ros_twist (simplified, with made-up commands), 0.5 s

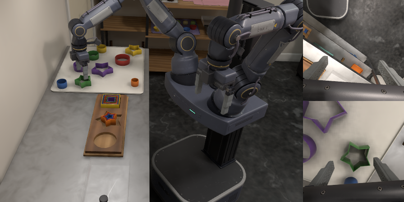R 528 -367 68, 0 0 -100, 5 100 0, 86. L 372 326 291, 0 0 -100, 0 100 0, 110. Base. Camera 953 841 833, -46 -66 -60, -84 54 4

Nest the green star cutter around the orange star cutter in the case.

right_twist: {linear: {x: 0.001, y: -0.001, z: -0.017}, angular: {x: 0.00, y: 0.00, z: 0.00}}
right_gripper: {position: 0.086}
left_twist: {linear: {x: 0.000, y: 0.000, z: 0.000}, angular: {x: 0.00, y: 0.00, z: 0.00}}
left_gripper: {position: 0.110}
cmd_vel: {linear: {x: 0.000, y: 0.000}, angular: {z: 0.000}}
